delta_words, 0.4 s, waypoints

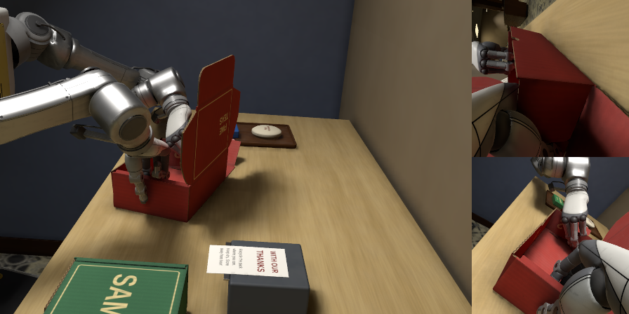R -151 427 921, 4 100 8, 26 -9 96, 4, tips 17 39 134, 25 60 133, 6 60 133, -11 48 61. L -56 445 1137, 69 70 -19, 27 0 96, 0, tips 17 -41 134, 21 -54 135, 7 -54 134, -11 -46 60. Base. Camera 473, 2 35 94, 100 -6 0

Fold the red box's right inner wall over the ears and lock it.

R down 28 tipnear 3 cw 1 tipleft 2 close 4t502514495i501500500m500501500r500498499 L right 1 down 3 away 1 tipaway 0 open 1t501459477i501513495m497521486r500500500 B500501500
